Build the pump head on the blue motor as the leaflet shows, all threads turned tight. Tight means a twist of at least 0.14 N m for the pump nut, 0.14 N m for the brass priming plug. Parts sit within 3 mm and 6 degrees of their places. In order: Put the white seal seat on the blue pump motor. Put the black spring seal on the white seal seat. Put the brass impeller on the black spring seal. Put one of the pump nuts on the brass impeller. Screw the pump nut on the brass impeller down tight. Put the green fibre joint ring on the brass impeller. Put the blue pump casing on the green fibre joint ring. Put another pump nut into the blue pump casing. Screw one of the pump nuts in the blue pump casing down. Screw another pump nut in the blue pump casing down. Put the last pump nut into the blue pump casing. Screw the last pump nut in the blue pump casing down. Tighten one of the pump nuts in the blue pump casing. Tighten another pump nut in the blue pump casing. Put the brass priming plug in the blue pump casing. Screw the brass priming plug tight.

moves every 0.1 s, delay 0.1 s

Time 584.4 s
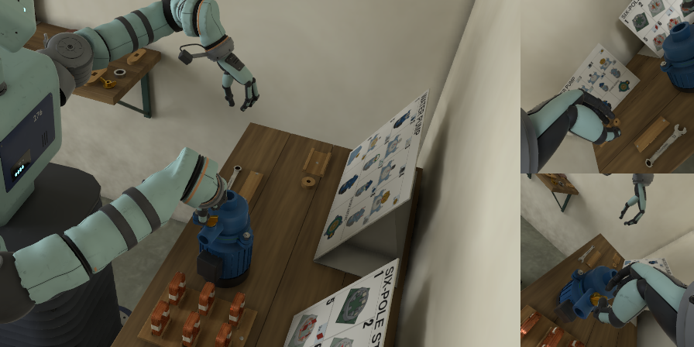C541 R488675419501600500522500597007t515525591i515554592m505536562e427645354 L498665495500600500407500536016t513475605i518447605m503446605e454649569

R498500502501457501500
R498507502500474500500
R498511501
hold
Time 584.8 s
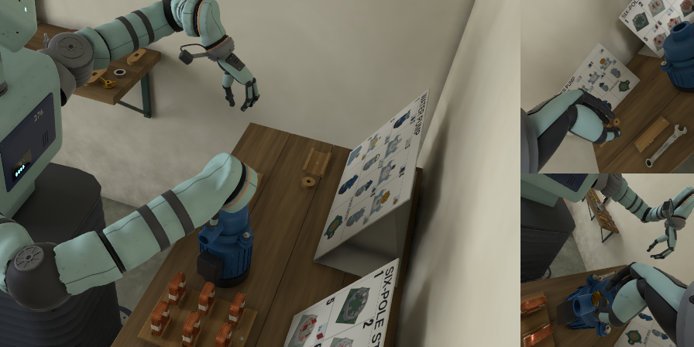C541 R488678419501600500481500598007t515525591i515554592m505536562e433649361 L498665495500600500407500536016t513475605i518447605m503446605e454649569

R498501499
hold
hold
Rt500502500i501496500
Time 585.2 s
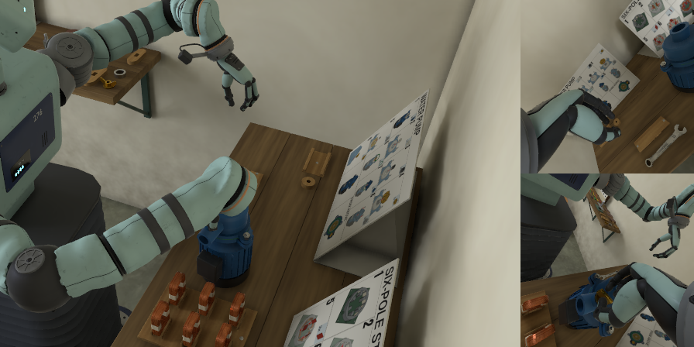C541 R488679419501600500482500598007t515525591i515554592m505536562e434649361 L497665495500600500407500536016t513475605i518447605m503446605e454649570

Rt500504500i501494500
hold
Ri500494499
Rt500503499i501494499
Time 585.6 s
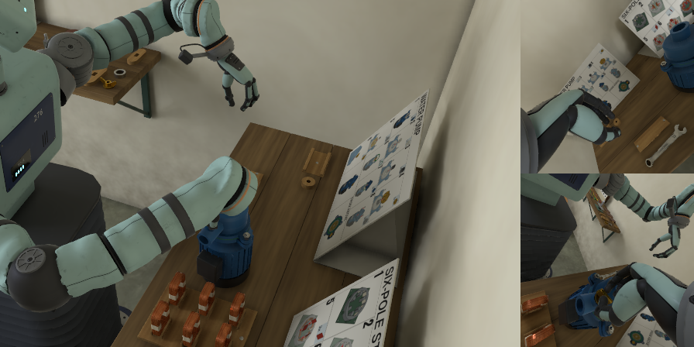C541 R488679419500600500482500598001t515529591i516548592m505536562e434649361 L498665495500600500407500536016t513475605i518447605m503446605e454649570

hold
Rt500499499i500499499
Rt500502498i500497497m500500499
Rt501506497i501495496m500500497
Rt500507496i501493496
R498498499500504500500t500507497m500500497
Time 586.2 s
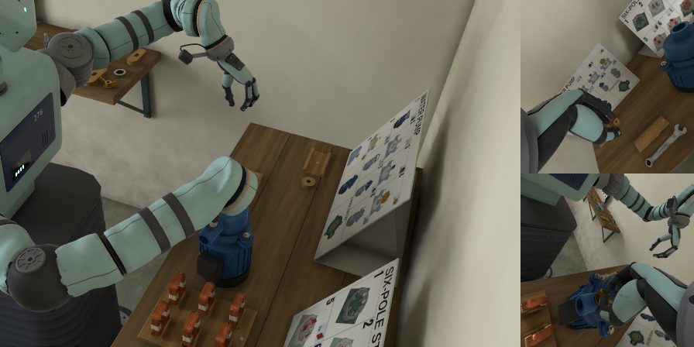C541 R488679419500600500482500598000t515530590i516545591m505536560e434649361 L498665495500600500407500536016t513475605i518447605m503446605e454649570

R498498499500522500500m500500497
R499498499500540500500t501507497
R499498498500546500500m500500497
R499499497500547500500
